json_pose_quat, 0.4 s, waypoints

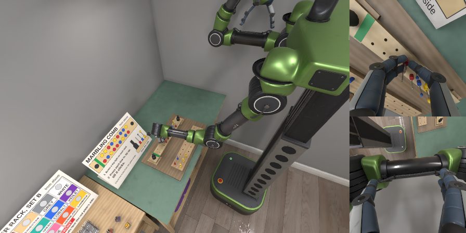R 260 -219 1526, 0 0 -100, 100 0 0, 126, tips 0 -75 146, 12 74 147, -12 74 147. L 613 311 861, 0 0 -100, 72 -70 0, 2, tips 0 9 145, 12 -10 147, -12 -9 146. Base. Camera 77 759 1898, 42 -50 -76, -83 -55 -9
{"right": {"position": [0.260, -0.219, 1.526], "rotation": [0.000, -0.707, -0.707, 0.001], "gripper": 0.126, "thumb": [0.000, -0.075, 0.146], "index": [0.012, 0.074, 0.147], "middle": [-0.012, 0.074, 0.147]}, "left": {"position": [0.613, 0.311, 0.861], "rotation": [0.002, -0.921, -0.389, 0.000], "gripper": 0.002, "thumb": [0.000, 0.009, 0.145], "index": [0.012, -0.010, 0.147], "middle": [-0.012, -0.009, 0.146]}, "base": [0.000, 0.000, 0.000]}

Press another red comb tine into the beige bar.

{"right": {"position": [0.260, -0.220, 1.526]}, "left": {"position": [0.614, 0.311, 0.857], "rotation": [-0.001, -0.919, -0.394, 0.000], "gripper": 0.000, "thumb": [0.000, 0.006, 0.144], "index": [0.012, -0.008, 0.146], "middle": [-0.012, -0.006, 0.146]}, "base": [0.000, 0.000, -0.001]}
